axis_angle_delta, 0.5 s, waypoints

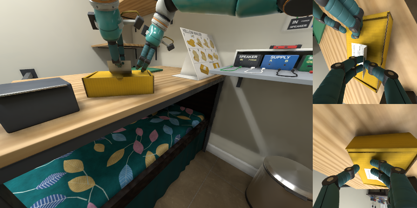R 668 64 932, 16 48 -86, -97 -7 -22, 24, tips 0 -21 145, 12 20 147, -12 20 146. L 579 125 951, 56 9 -83, -81 -15 -56, 0, tips 0 5 145, 12 -8 146, -12 -8 146. Base. Head 0 25. Camera 192 0 978, 91 0 -42, 0 -100 0

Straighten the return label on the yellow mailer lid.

right position: 0.0 -0.1 -0.7; rotation: -0.61 0.77 -0.18 0.3; gripper: 3.1; thumb: 0.0 0.1 0.0; index: 0.0 1.3 0.3; middle: 0.0 0.0 0.0
left position: 0.8 0.1 1.7; rotation: 0.42 -0.91 -0.03 1.2; thumb: 0.0 -1.3 -0.7; index: 0.0 1.0 -0.4; middle: 0.0 1.0 -0.4
base: 0.0 0.0 0.0
